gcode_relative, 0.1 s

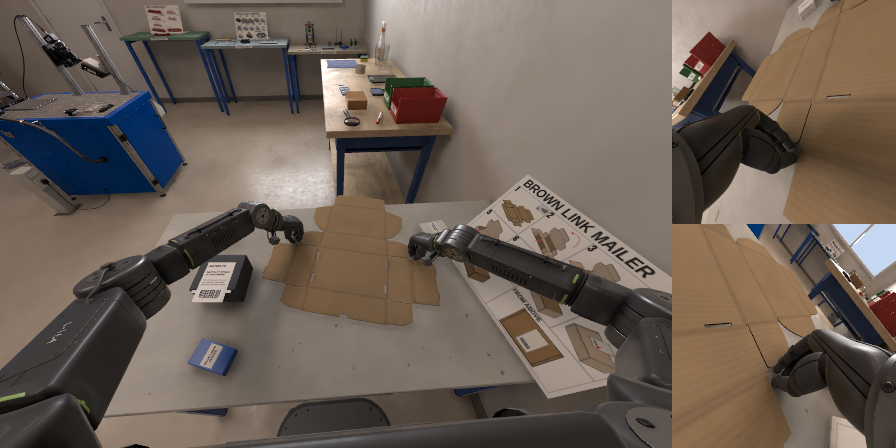R 524 -286 12, 0 0 -100, 96 29 0, 3, tips 13 32 104, 18 47 105, 4 47 105, -10 48 102, -23 49 92. L 617 96 12, 0 0 -100, -60 80 0, 4, tips 13 -31 104, 18 -47 105, 3 -47 105, -11 -48 102, -23 -49 92. Base. Camera 133 -6 609, 67 -5 -74, -7 -100 0

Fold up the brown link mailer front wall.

T1 G91 G1 X-7.2 Y-1.2 Z0.0 A0.1 B-0.1 C-0.7 S3.6
T2 G91 G1 X-2.8 Y-2.5 Z-0.1 A0.0 B0.0 C-0.8 S5.3
